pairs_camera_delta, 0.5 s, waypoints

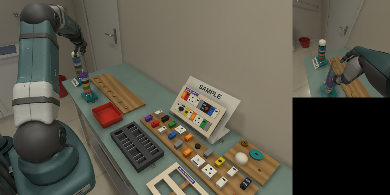R -411 -259 1074, -36 68 64, 32 -55 77, 35, tips 15 12 124, 15 80 125, 6 45 63. Base. Camera 718, -1 -81 -58

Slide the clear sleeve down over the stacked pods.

position x=+1 y=+83 z=+60 rotation rx=-0.1 ry=-0.1 rz=+0.0 grip=-15 thumb thumb_x=+1 thumb_y=+9 thumb_z=-1 index index_x=+1 index_y=-9 index_z=-1 middle middle_x=+0 middle_y=+0 middle_z=+0 | base forward=+0 left=+0 turn_left=+0.0
